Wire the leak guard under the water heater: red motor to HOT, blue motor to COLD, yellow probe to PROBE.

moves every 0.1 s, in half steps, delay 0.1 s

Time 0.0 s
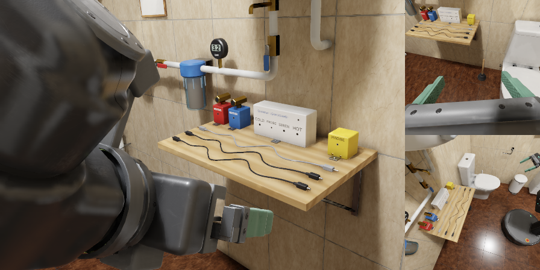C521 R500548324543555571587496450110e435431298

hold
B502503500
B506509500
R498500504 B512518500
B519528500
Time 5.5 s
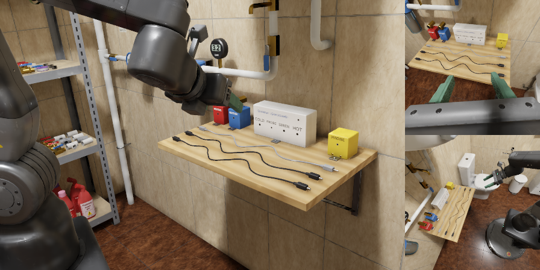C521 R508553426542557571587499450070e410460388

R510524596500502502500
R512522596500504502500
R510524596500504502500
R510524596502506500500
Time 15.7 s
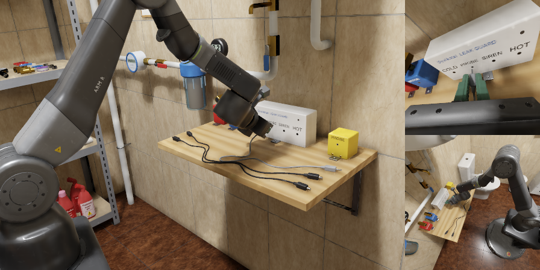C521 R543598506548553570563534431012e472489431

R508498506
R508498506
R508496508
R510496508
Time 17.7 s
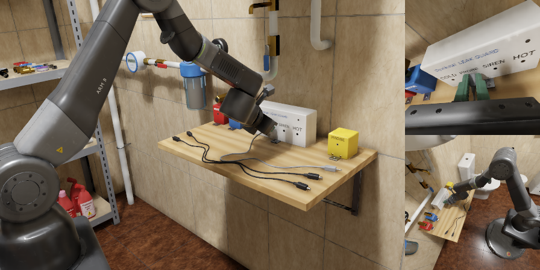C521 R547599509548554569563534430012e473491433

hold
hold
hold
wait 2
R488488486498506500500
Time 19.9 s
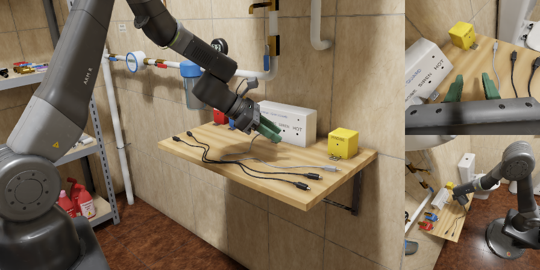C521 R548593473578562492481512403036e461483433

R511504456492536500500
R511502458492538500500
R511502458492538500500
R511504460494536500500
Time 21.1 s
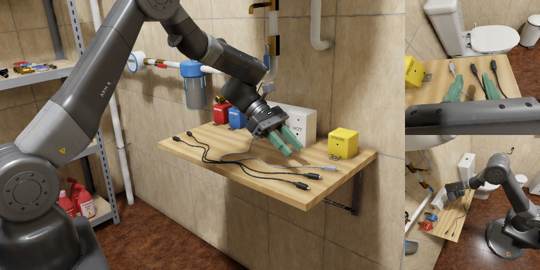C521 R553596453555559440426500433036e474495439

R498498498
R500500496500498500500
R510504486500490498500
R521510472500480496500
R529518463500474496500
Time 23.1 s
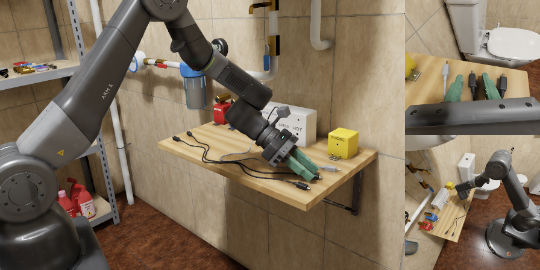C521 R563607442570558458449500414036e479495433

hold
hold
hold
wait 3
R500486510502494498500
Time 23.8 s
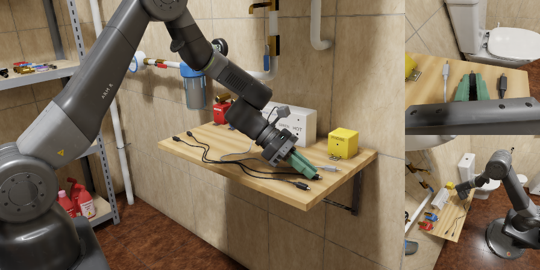C521 R563607443570558459449500414012e479495433

R498472520504486498500
R495468528504476498500
R495474532504468500500
R495480538504464502500
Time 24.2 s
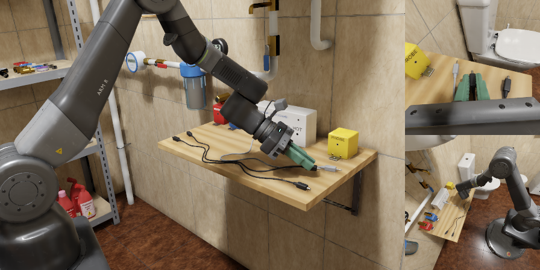C521 R562602447575558469461502408012e475492431

R495484540504464502500
R493490540504464500500
R493492542504464500500
R491496544502466502500
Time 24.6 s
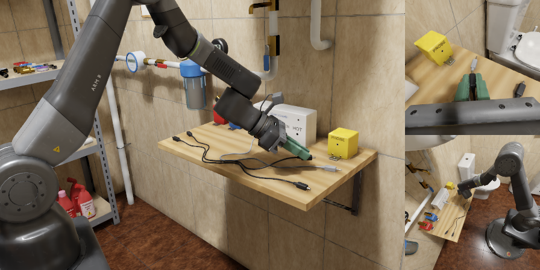C521 R561600456580559492486505401012e471487428

R491496544502466502500
R491498544502464502500
R491498542502464502500
R491498542504464502500
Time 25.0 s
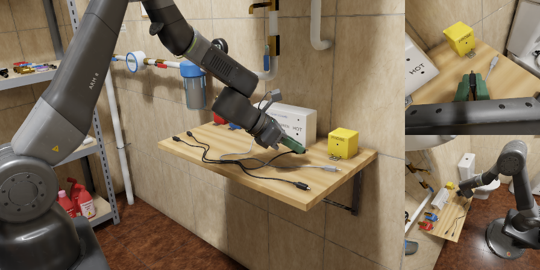C521 R560599466578561513512506401012e470485427

R489498544504464500500
R489498544502464500500
R489498544502466500500
R493496544504466500500
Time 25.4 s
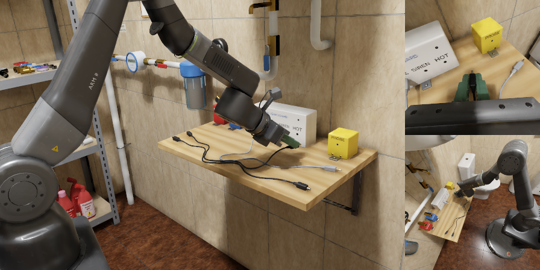C521 R558599475572561534537507407012e470485426

R495498544504466500500
R499498540502466498500
R503496536502470498500
R507496530504478496500
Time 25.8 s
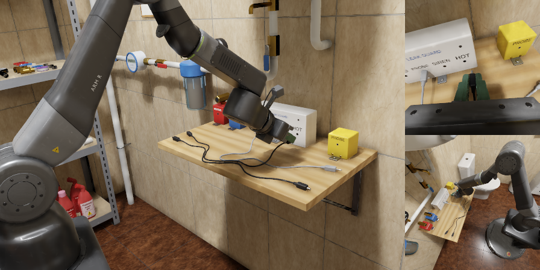C521 R557599484562560551559508420012e472487426

R511496526504484496500
R510496514
hold
R498498500500500500500
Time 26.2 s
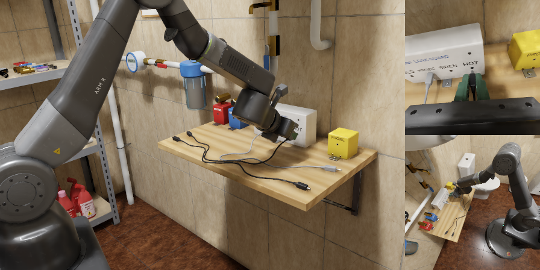C521 R560599489557558558566509426012e475489426

hold
hold
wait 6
R500498500
R504498502
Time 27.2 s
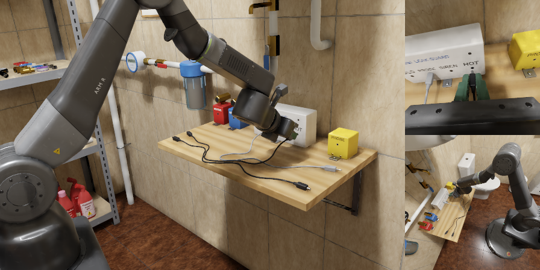C521 R559599489557558558566509426012e475489426

R506500504
R506500506
R506498506
R506496506
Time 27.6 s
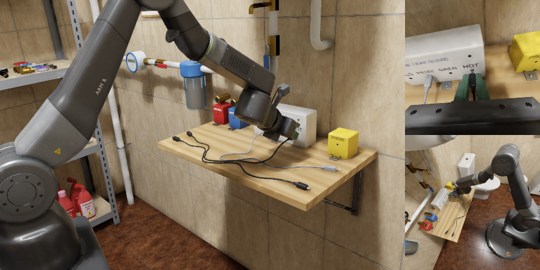C521 R561599490557558558566509426012e476490427

R508498508
R508498508
R510498510
R512498510
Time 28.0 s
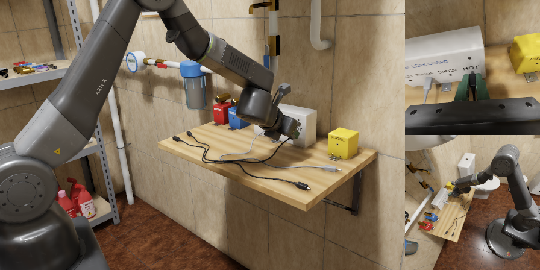C521 R562599491557558558566509426012e476491428

R514498512
R514498512
hold
R508498508
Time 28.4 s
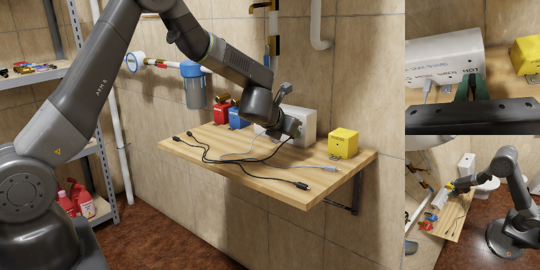C521 R563599491557559558566509426012e476491429

hold
hold
R504498506
R502498502
R498498500
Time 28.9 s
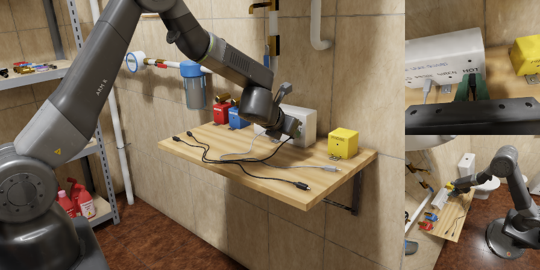C521 R562599491557559558566509426012e476491429

R498498498
hold
hold
R498498500500500500524
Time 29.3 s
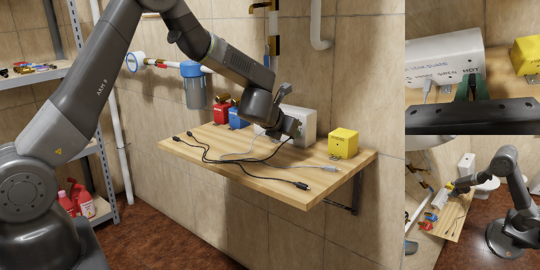C521 R562599491557558558566509426012e476491429

hold
hold
hold
hold
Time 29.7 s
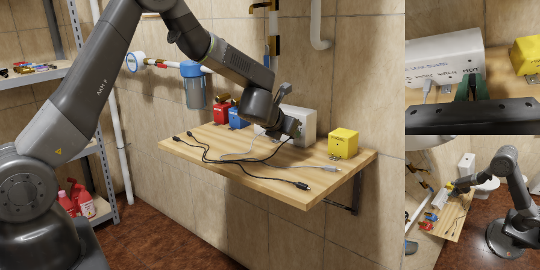C521 R562599491557558558566509426022e476491429

R498498498
hold
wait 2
R480482492500496500500
R458468485498488498500
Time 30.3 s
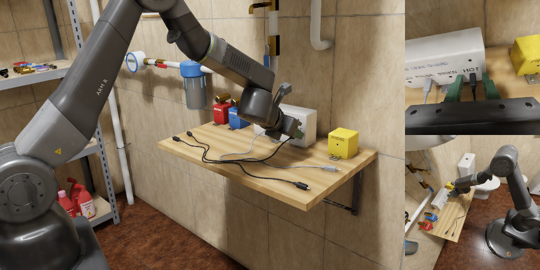C521 R562599491557558558566509426036e476491429

R438466495496478498500
R426480513496468500500
R421492528496462502500
R423500535496462500500
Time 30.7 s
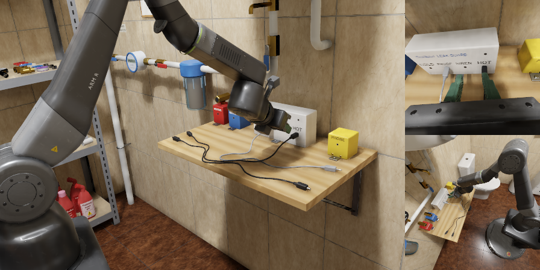C521 R551593491548559565577507436036e470484425

R423502539496462500500
R425502537496462500500
R427502535496460500500
R425502535498460500500
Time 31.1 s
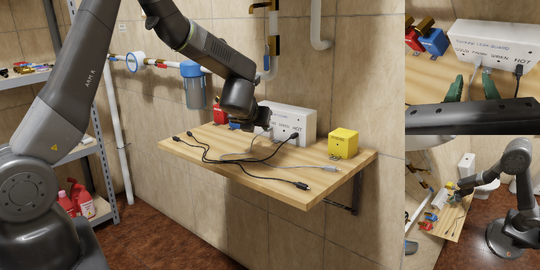C521 R535593499529561574591505460036e467483426

R427502535500462500500
R427502535500462498500
R427502533500462498500
R429502531502462498500
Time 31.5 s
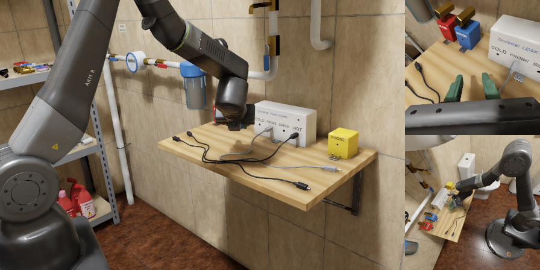C521 R519594506508562578599504487036e465483429

R429500531502462500500
R429500531502462500500
R429500531504462498500
R433502529504462498500
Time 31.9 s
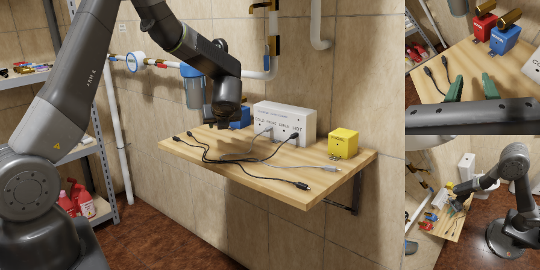C521 R504595513486561578599503515036e464485433

R437502527504464498500
R444500523504468498500
R454498517504474500500
R468498511502480500500
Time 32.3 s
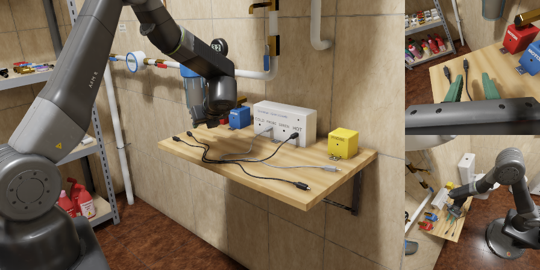C521 R491595519467559574591500540036e463487439

R482500506
hold
R498498498502500500500
hold
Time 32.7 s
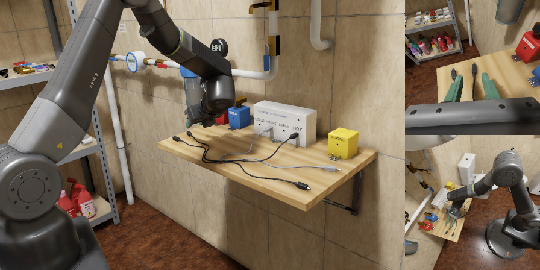C521 R486596521461559571588500548036e462488441

R500498498
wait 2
R500498498
hold
R500498498
hold
R500498498
hold
R496502506500502500500
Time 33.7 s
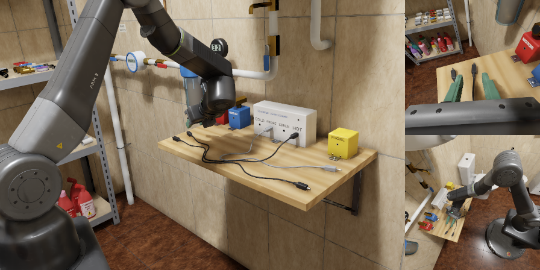C521 R486595521461558571587500548036e463488441

R490512518500504500500
R483520532500508500500
R479526540502510500500
R479532540502510500500
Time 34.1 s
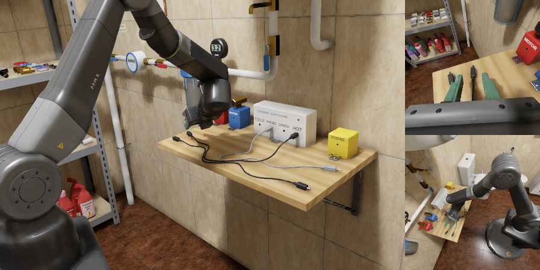C521 R484599526464558573589500545036e462490443

R481536536500508500500
R486532526
R490524514
R496512504498500500500
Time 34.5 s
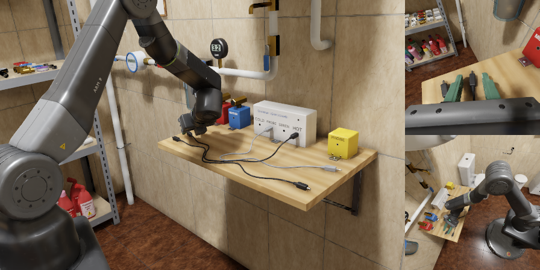C521 R481606533467558574591500541036e461494450

R498504500
hold
hold
hold
R500496498502500500464
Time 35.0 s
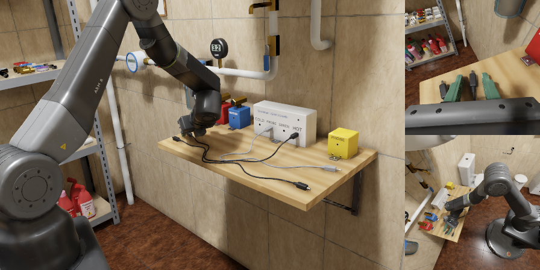C521 R480607534467559574591500541036e462495451

hold
hold
hold
hold
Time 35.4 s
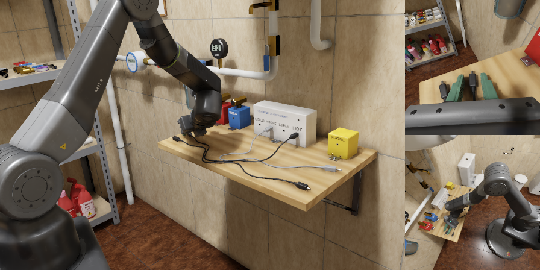C521 R480607534467559574591500541020e462495451

hold
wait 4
R504486502500506498500
R508474506502514498500
R510470510502524498500
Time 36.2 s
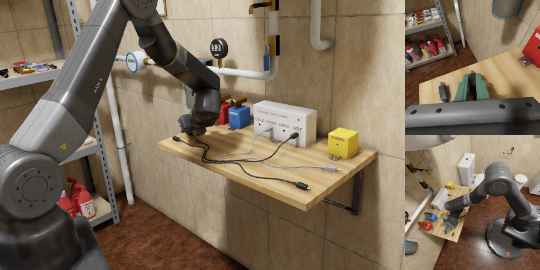C521 R481605534470559575592499538012e461495450

R514476512502530496500
R516480514502534496500
R516484514502536498500
R518486516500536498500
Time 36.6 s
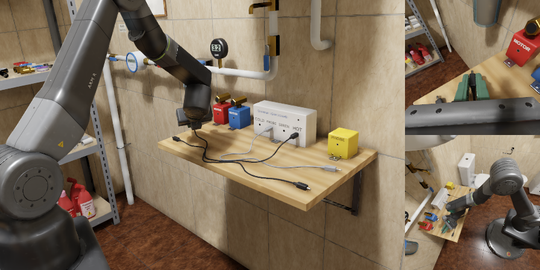C521 R484601538488558581599497516012e457490448

R518490516500536498500
R520490516502536498500
R522492516502534498500
R520494518500534500500
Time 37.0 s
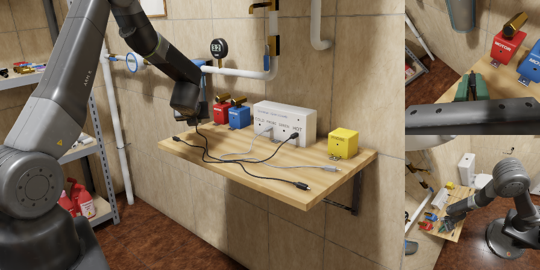C521 R488599541511558581599496490012e452488448

R520496518500536500500
R520496516500536500500
R522496514500536500500
R520496514502536500500
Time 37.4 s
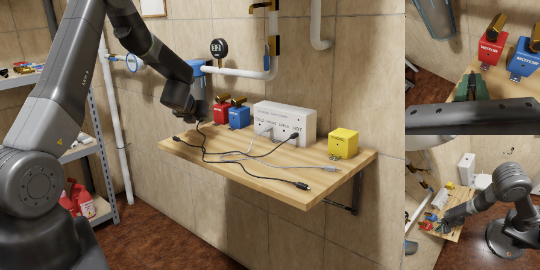C521 R493599546531558575594496465012e449488451

R520496514502536502500
R520496514502534502500
R522498512500534502500
R518498508500532502500
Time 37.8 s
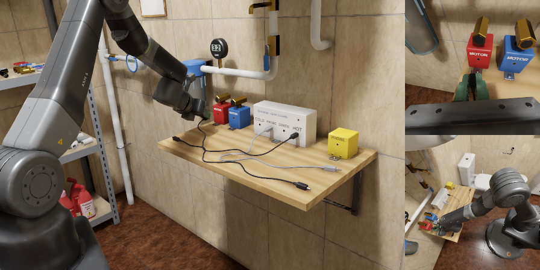C521 R497599549548558565581498442012e446490455

R516498508502530504500
R516498508502522502500
R516500508502516500500
R510498506502508500500
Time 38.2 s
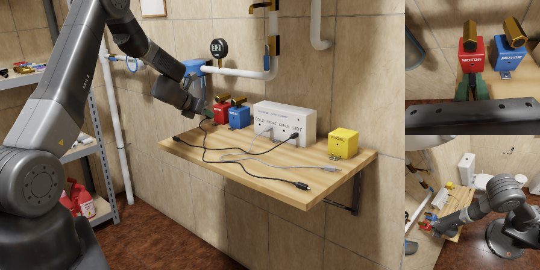C521 R501599551559559555569499427012e445493459

hold
hold
hold
R500496500
R502494502
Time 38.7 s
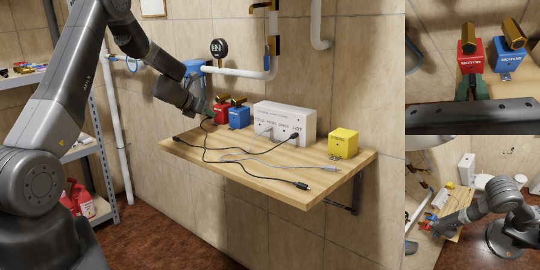C521 R502599552560559554567500426012e445494460

R506494504
R506496504
R506498504
R506498504
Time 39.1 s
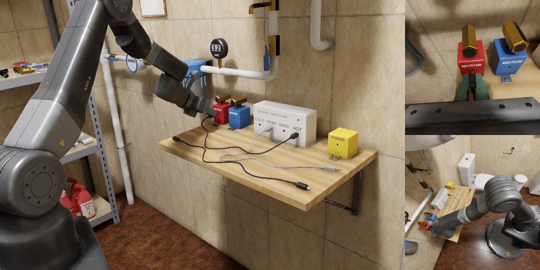C521 R503599553560559554567500426012e446495460

R508498506
R508496506
R510496508
R510496508
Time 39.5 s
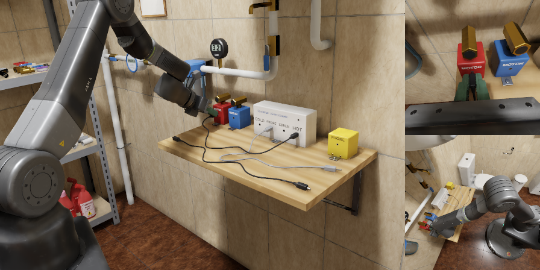C521 R504599554560559554567500426012e447496461

R512496510
R514496512
R514496512
hold
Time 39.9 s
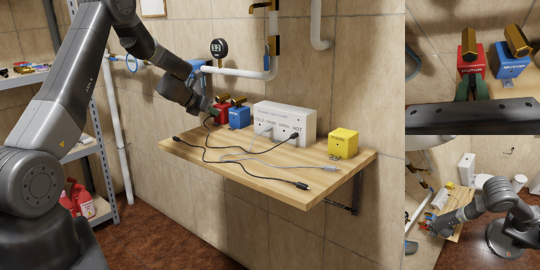C521 R505599555560560553567500425012e448496461

hold
R506496504
R502496502
R500496500
R498496498
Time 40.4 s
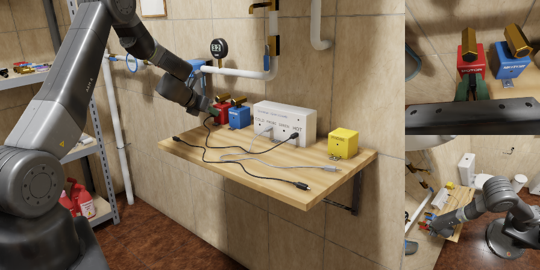C521 R505599555560559554567500426012e448496461

hold
hold
R498496498500500500524
hold
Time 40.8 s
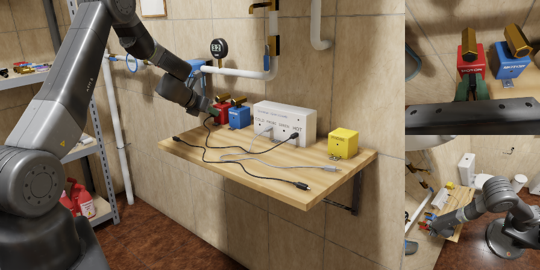C521 R505599555560559554567500426012e447496461

hold
hold
hold
hold
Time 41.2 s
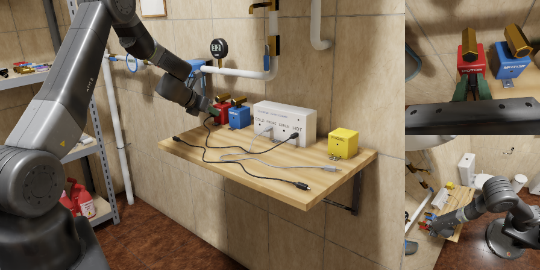C521 R505599555560559554567500426028e447496461

hold
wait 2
R490486488500494498500
R480474480500486498500
R476472476502478496500
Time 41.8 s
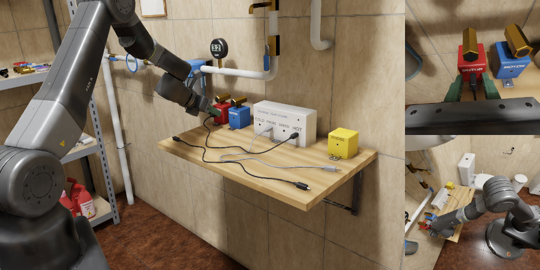C521 R504598554560559555568499427036e447495460

R476480476502470494500
R477488474500464492500
R479490472500462494500
R479494470500464496500
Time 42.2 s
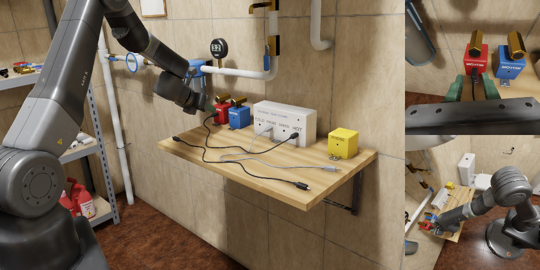C521 R499593550549556567582497443036e446489453

R481494468500464496500
R479500466498464496500
R481500466500464498500
R479502466500462498500
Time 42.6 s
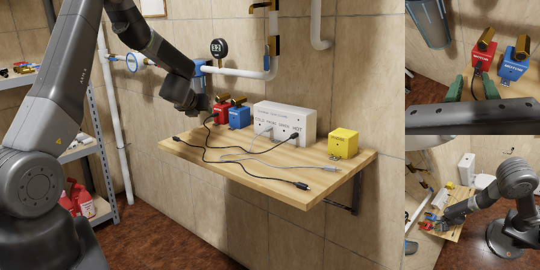C521 R495593543531555577594493466036e448485447

R481502464498462498500
R481502464498464500500
R481502464498464500500
R479502464498464500500
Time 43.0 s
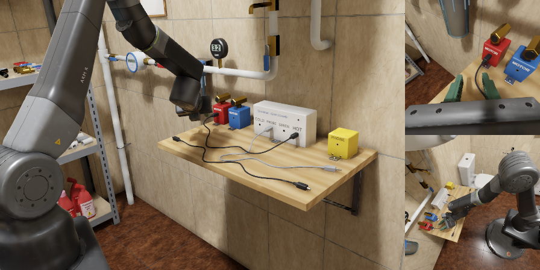C521 R491593536510555583599492493036e452484443

R481502464498462502500
R481502464498462502500
R481502464498464502500
R479502464498464502500
